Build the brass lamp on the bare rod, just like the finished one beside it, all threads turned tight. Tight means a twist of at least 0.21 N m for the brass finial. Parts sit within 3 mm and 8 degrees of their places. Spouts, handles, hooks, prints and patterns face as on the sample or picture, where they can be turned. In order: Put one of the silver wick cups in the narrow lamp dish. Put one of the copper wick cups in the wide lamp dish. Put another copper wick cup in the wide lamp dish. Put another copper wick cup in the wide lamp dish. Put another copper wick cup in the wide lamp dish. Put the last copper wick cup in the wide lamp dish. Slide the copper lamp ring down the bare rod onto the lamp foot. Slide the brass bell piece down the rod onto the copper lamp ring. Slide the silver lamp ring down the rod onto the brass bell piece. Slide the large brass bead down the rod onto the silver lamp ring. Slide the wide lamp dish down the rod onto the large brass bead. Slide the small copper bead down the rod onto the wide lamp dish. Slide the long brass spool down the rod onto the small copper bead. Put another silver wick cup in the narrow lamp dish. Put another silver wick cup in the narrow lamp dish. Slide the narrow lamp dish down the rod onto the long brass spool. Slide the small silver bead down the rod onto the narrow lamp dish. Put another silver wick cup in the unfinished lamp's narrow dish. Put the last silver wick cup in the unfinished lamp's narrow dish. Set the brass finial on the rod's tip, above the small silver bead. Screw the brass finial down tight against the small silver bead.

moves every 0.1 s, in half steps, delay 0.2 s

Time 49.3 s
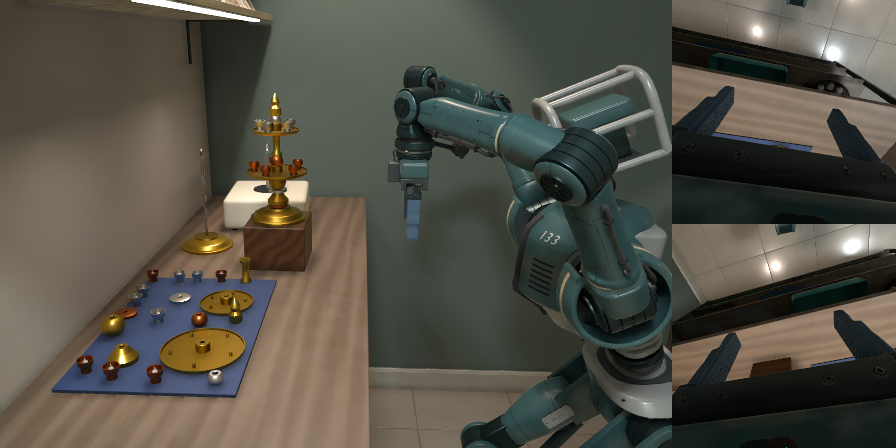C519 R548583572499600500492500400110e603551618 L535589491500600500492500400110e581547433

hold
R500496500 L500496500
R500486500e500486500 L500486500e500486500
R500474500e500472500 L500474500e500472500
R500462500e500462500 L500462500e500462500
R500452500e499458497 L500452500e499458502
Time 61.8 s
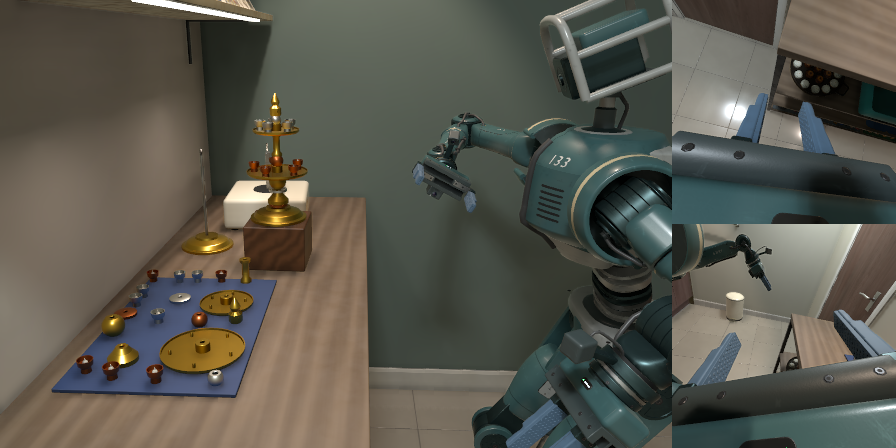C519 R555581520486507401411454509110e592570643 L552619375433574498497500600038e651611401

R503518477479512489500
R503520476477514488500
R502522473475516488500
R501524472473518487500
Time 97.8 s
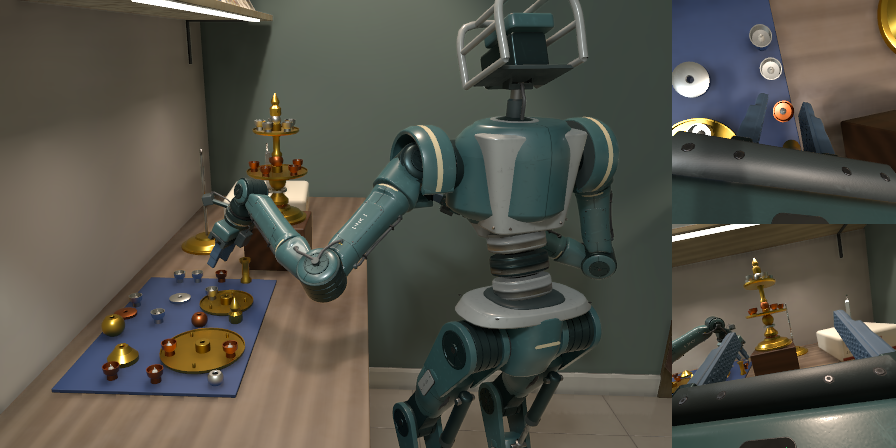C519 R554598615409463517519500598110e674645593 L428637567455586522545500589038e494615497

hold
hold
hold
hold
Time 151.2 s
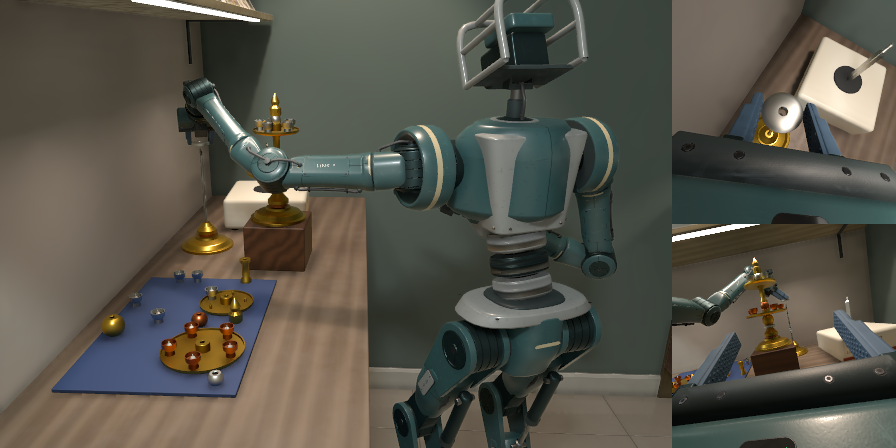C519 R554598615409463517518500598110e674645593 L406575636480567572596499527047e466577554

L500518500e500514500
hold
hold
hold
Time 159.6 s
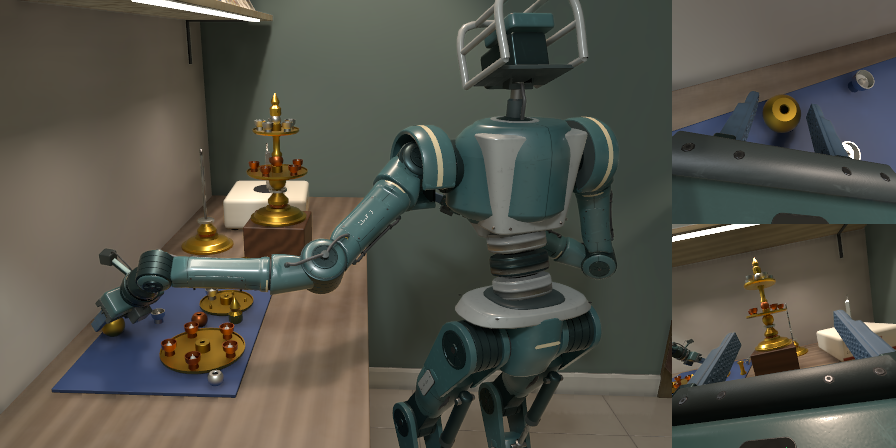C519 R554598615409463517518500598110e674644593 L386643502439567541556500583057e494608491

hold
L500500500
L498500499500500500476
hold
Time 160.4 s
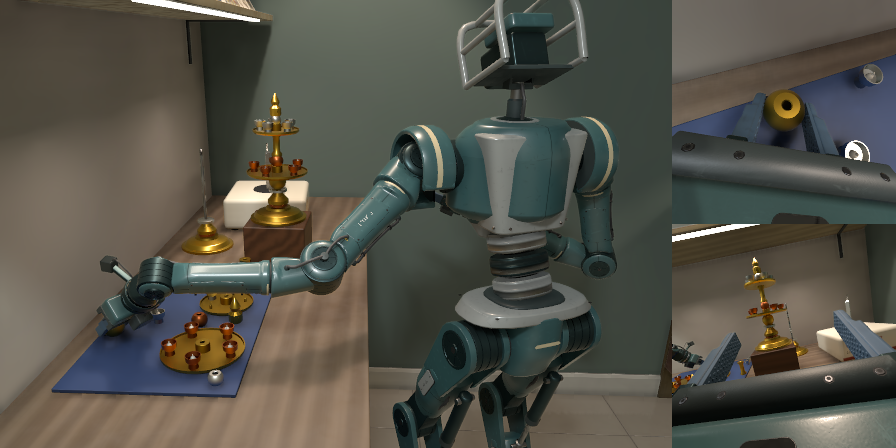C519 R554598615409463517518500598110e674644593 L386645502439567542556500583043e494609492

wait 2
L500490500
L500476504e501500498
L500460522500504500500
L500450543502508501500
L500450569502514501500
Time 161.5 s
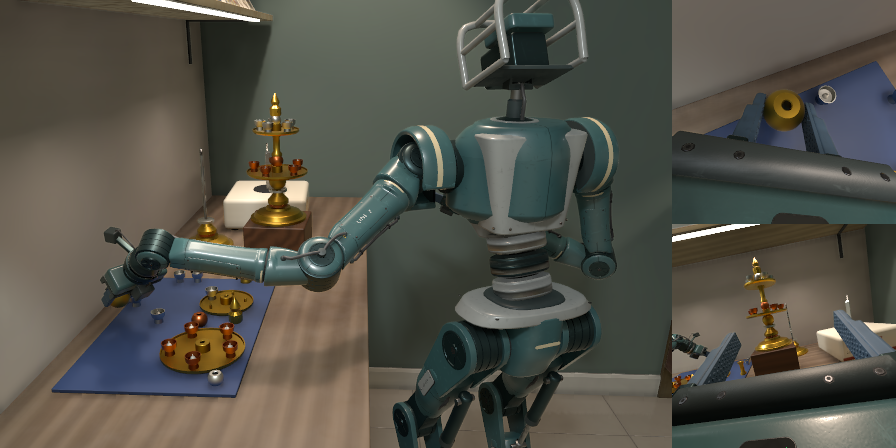C519 R554598615409463517518500598110e674645593 L386634516443567547563500577043e492607492

L503494609500520500500
L505504610502518501500
L506508608502518501500
L508510607500518500500
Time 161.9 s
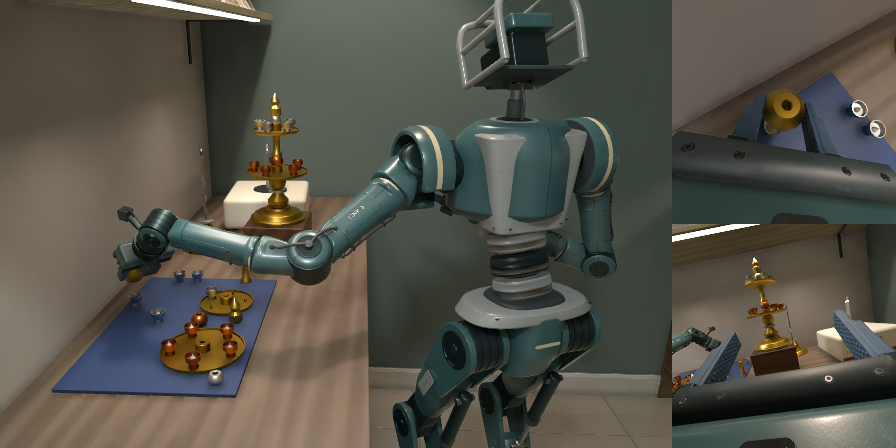C519 R554598615409463517519500598110e674645593 L387631539450567555574500567043e487605497

L510510608500518500500e473498541
L512510609500518500500
L513506607502518501500
L513502607502518501500
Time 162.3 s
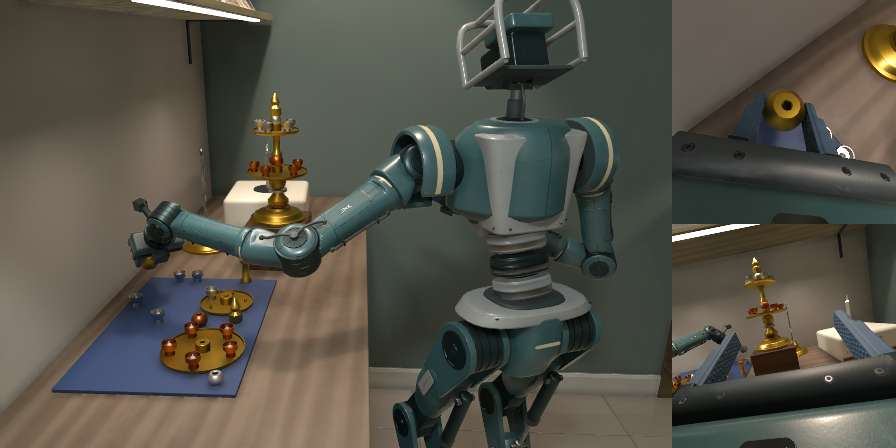C519 R554598615409463517519500598110e674645593 L388634563458567561582500557043e482605504

L515496607500518500500
L516484604500518500500
L518470600500518500500
L517456591500516500500
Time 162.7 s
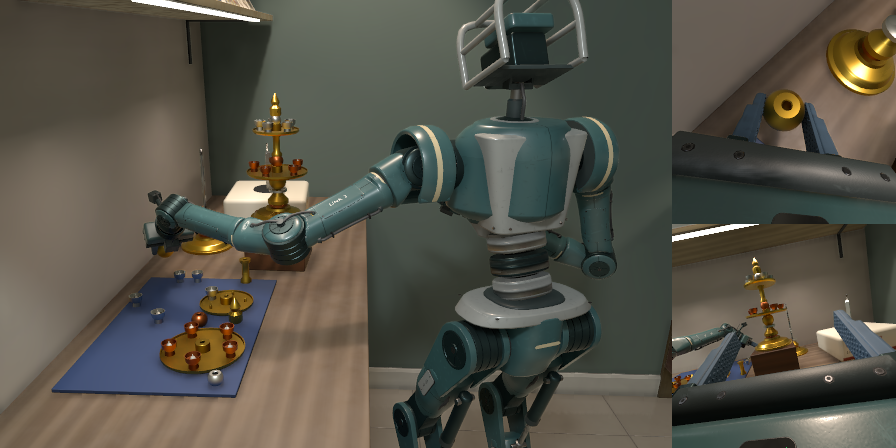C519 R554598615409463517519500598110e674645593 L391635587467567566589500545043e475601514

L516440582502516501500
L515424569502516501500
L514412555500514500500
L511402543500510500500
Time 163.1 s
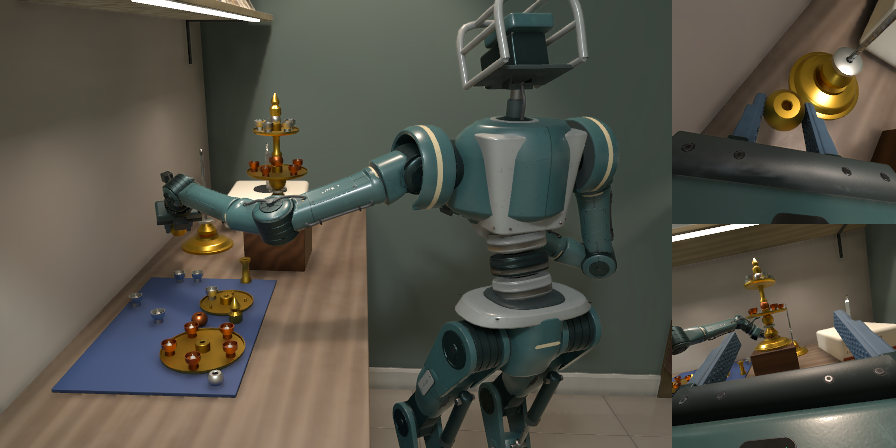C519 R554598615409463517519500598110e674645593 L395626607475567570594500534043e470595525

L510396534502510501500
L510394528502508501500
L510392523502508501500
L511392522502506501500
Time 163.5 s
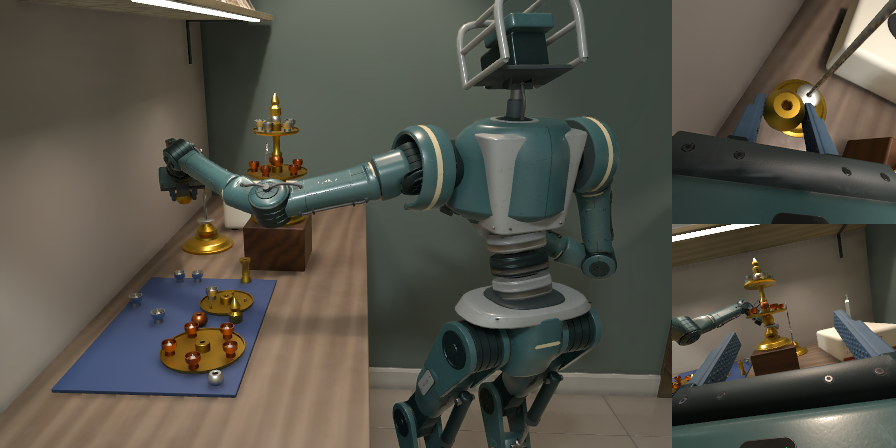C519 R554598615409463517519500598110e674645593 L397606617482567572597500525043e466589535

L515394528502506501500
L520404541500504500500
L527416556500504500500
L526438563502504501500
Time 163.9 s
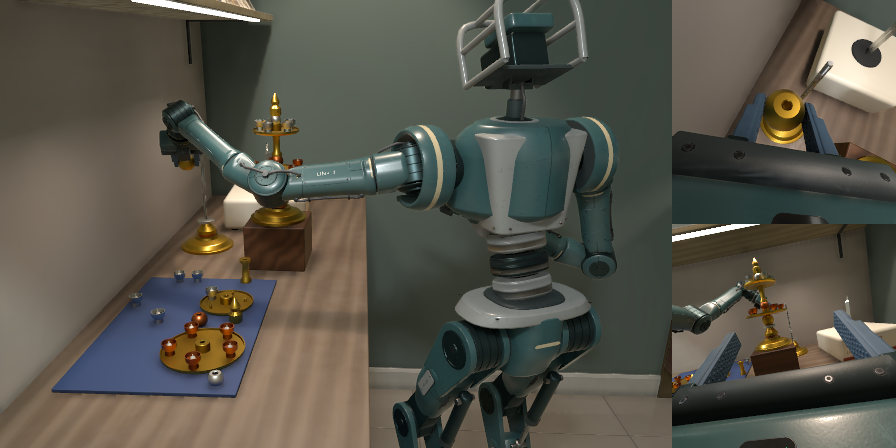C519 R554598615409463517519500598110e674645593 L400584622485567573598500520043e465580546

L524462557
L515492536
L507510514
L500512500
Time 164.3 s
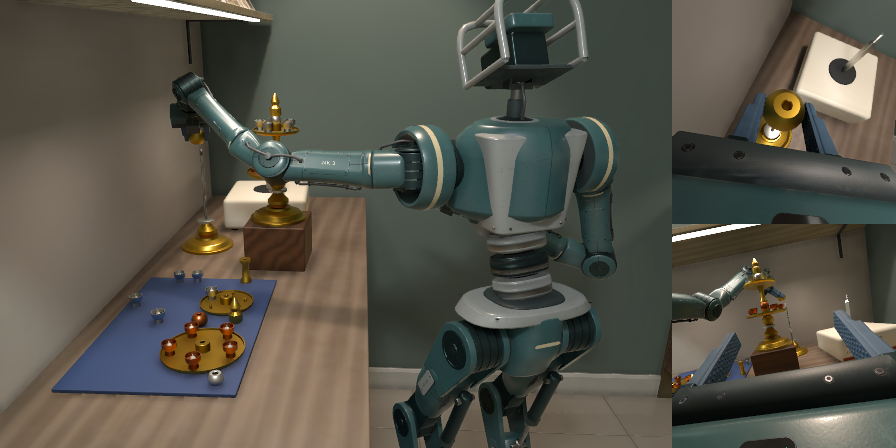C519 R554598615409463517519500598110e674645593 L405571634487567573598500518043e466573558

L498504499500502500500
L502500501
L502498501
L501500498
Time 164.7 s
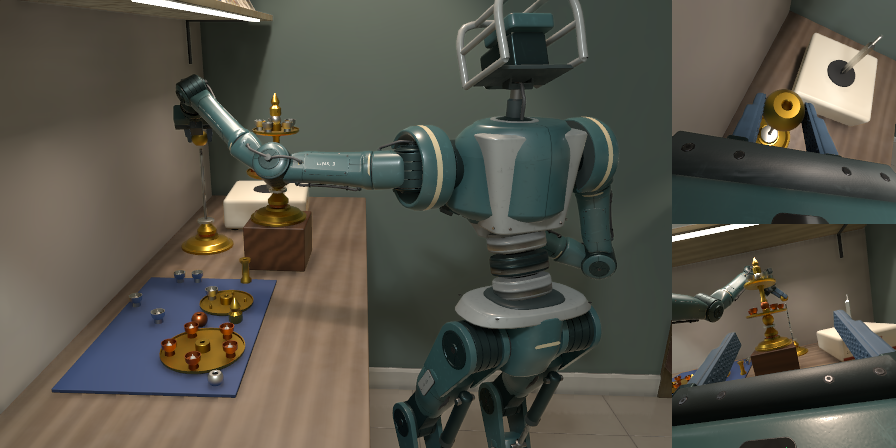C519 R554598615409463517518500598110e674645593 L406573636487567573599500517043e466574559

L501508498
L500516500
L500518500
L500516500
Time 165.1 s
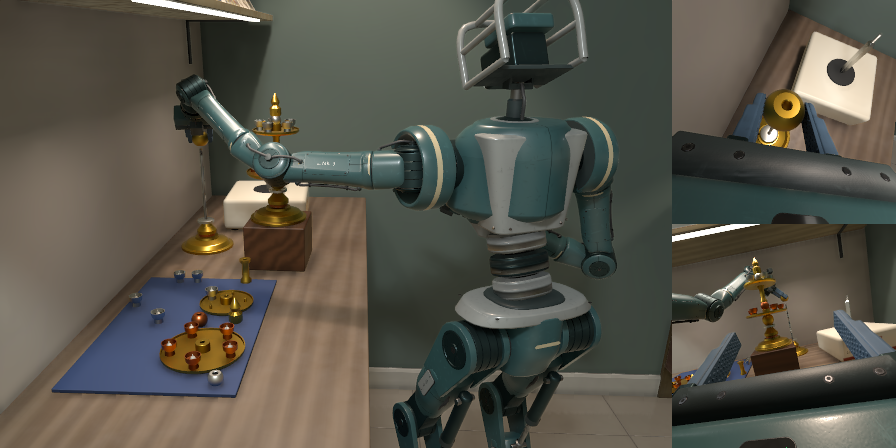C519 R554598615409463517518500598110e674644593 L406574636488567573599500517043e466574558

L500510500
hold
hold
hold
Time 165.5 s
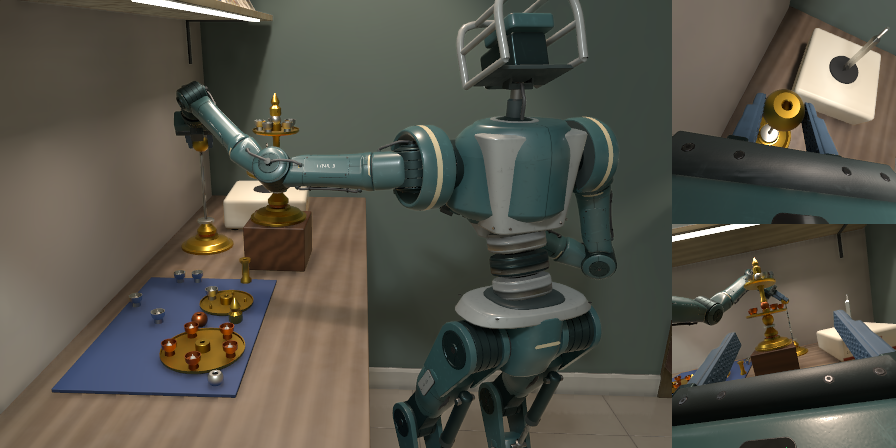C519 R554598615409463517518500598110e674644593 L406577636488567573599500517043e466576557

hold
L500508500
L500518500
L501520498
L501514498
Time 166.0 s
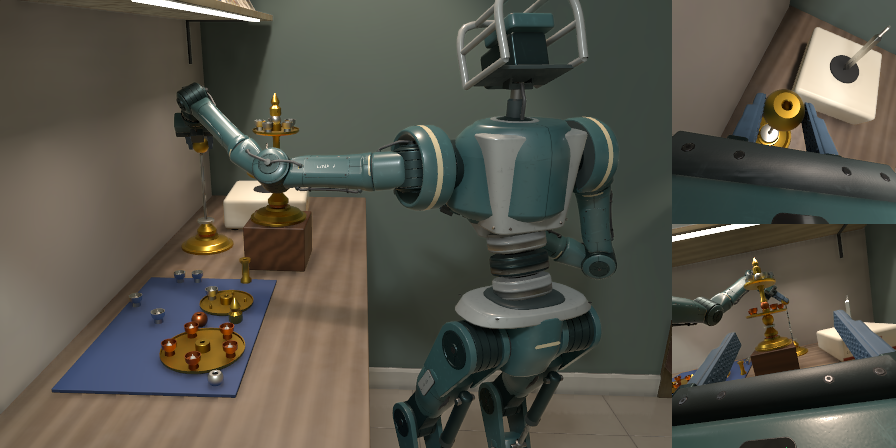C519 R554598615409463517518500598110e674644593 L406579636488567573599500517043e466578556

L500506500
hold
hold
hold
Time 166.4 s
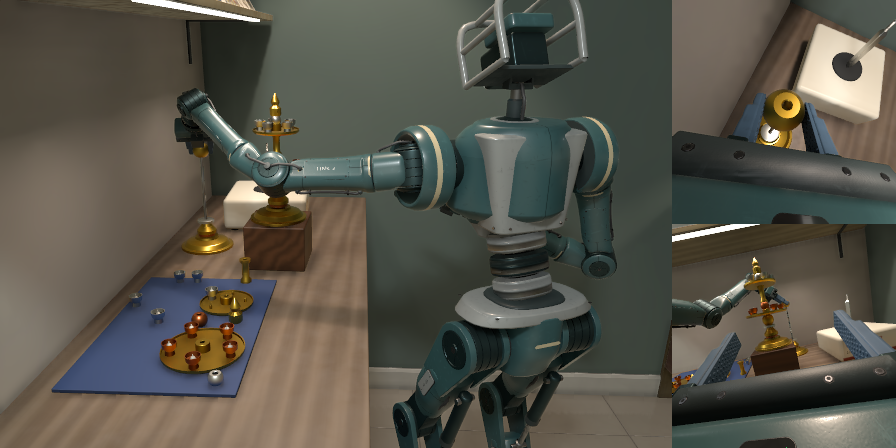C519 R554598615409463517518500598110e674644593 L406581636488567573599500517043e466579555

L501508498e503512499
L501522498
L500546500
L500566500
L500582500
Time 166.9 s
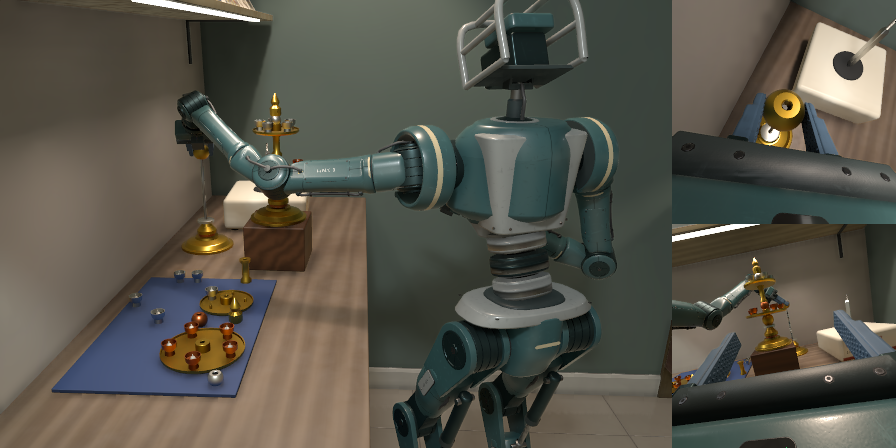C519 R554598615409463517518500598110e674645593 L406585636488567573599500517043e466582554

L500592500
L500596500
L501594498
L501588498
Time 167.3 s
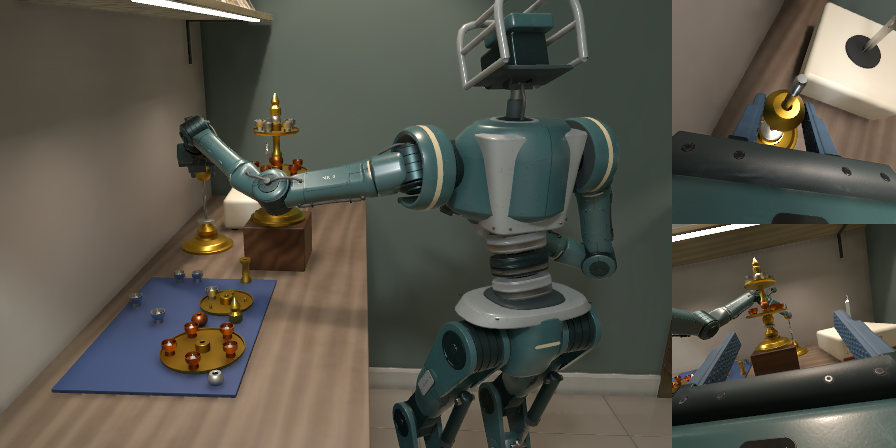C519 R554598615409463517518500598110e674645593 L406600636488567573599500517042e467589550

L500578500
L500560500
L500542500
L501526498e507518505
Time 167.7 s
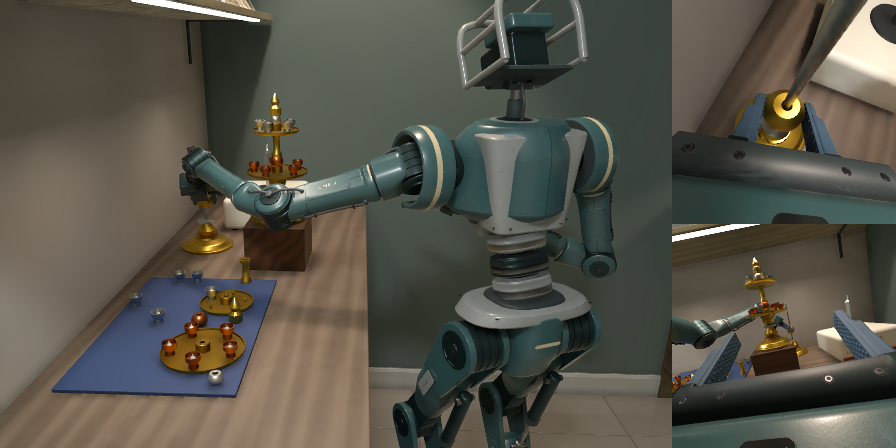C519 R554598615409463517518500598110e674645593 L406620636488567573599500517042e468596547

L500516500e505512504
L500508500
L500502500
hold
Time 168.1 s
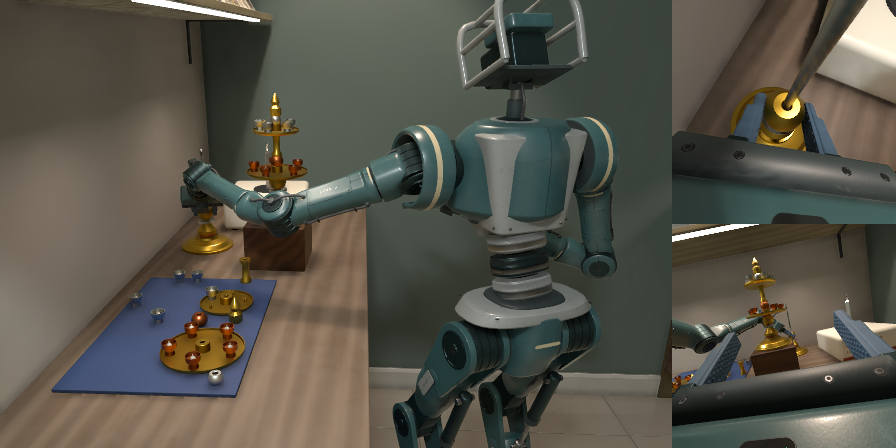C519 R554598615409463517518500598110e674645593 L406627636488567573599500517042e470600547

hold
L500502500500500500514
hold
hold
hold
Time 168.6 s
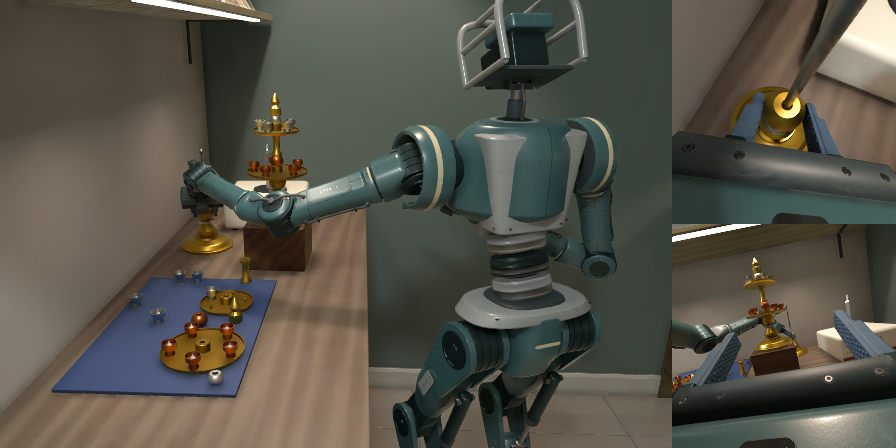C519 R554598615409463517518500598110e674645593 L406627636488567573599500517050e470599547

L502496496
L502488490
L503476477
L506464464
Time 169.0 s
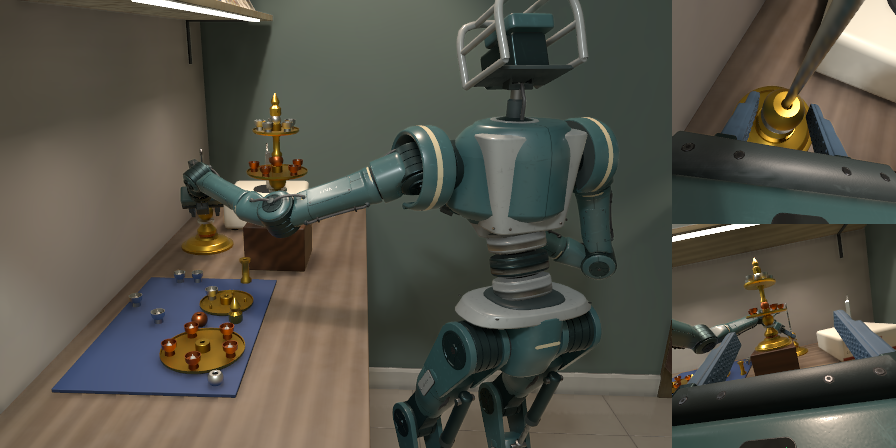C519 R554598615409463517518500598110e674645593 L406627635488567573599500517056e470599547

L510460450500500500480
L509466441
L509478441501498498500
L511492446e504482437
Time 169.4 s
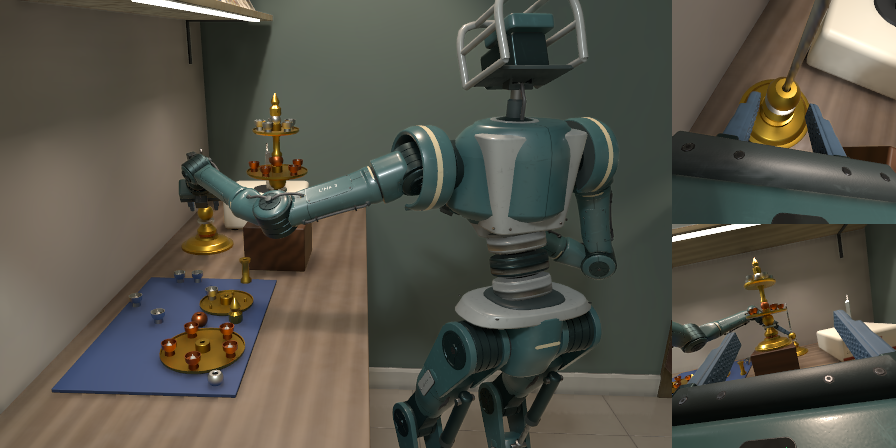C519 R554598615409463517518500598110e674645593 L408619626487567573599500517050e468597537

L511502451500498500500e510492444
L511508453500496500500e511502453
L511510451e518516456
L512510444498496499500e523532460
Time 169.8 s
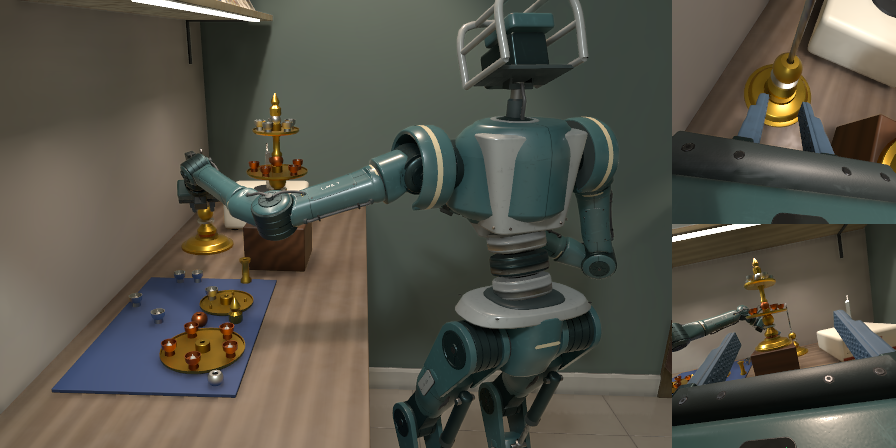C519 R554598615409463517518500598110e674644593 L410617615486567573598500519036e469593523

L514510434498496499500
L515512420500494500500
L518514408500492500500
L519514400500492500500
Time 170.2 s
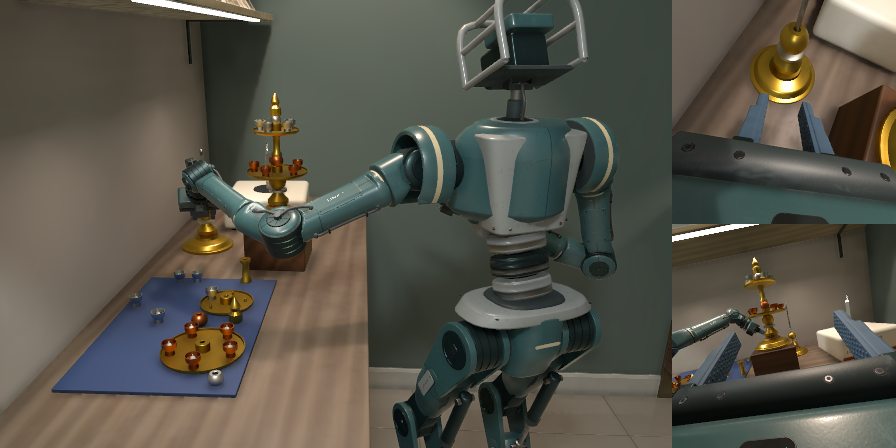C519 R554598615409463517518500598110e674645593 L413619602484567572598500522036e474599514

L521514396500494500500
L521516396500494500500
L521516396498492499500
L521516396499492497500
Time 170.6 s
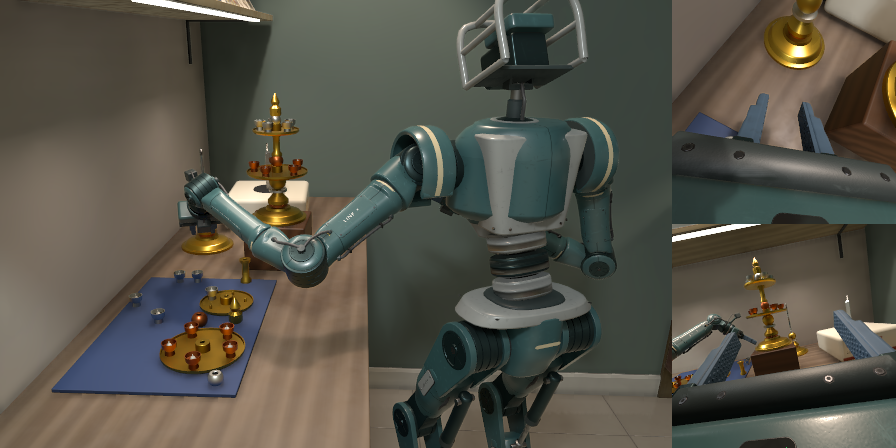C519 R554598615409463517518500598110e674645593 L417622580479567572596500528036e486610503

L521516396501494498500
L522518397500494500500
L522516397500492500500
L521516396500492500500
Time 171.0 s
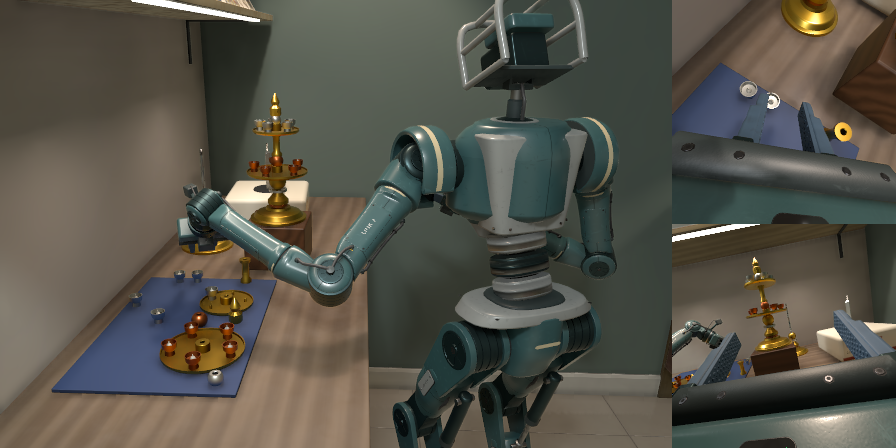C519 R554598615409463517518500598110e674645593 L421625557475567570594500533036e498616494

L521516396500492500500
L521516396500494500500
L521516396500494500500
L520516398501492498500e539500483
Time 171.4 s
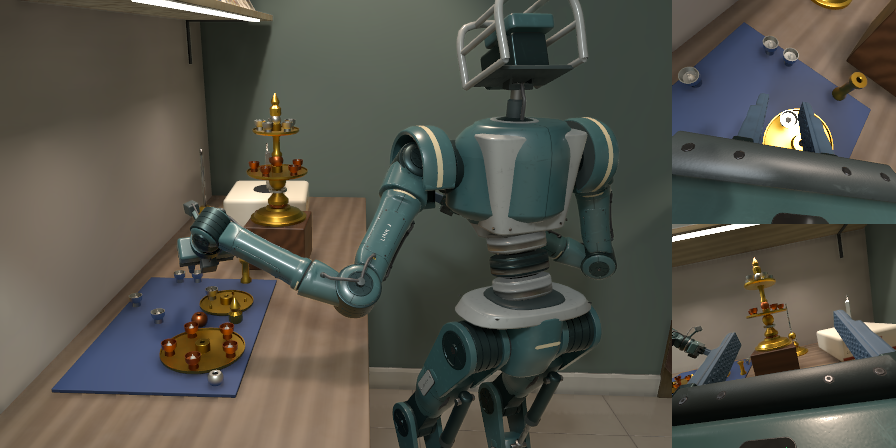C519 R554598615409463517518500598110e674645593 L427629532470567568592500539036e513619486

L521516396499492497500e534498486
L521514396500492500500
L521514396500492500500
L521516396500492500500
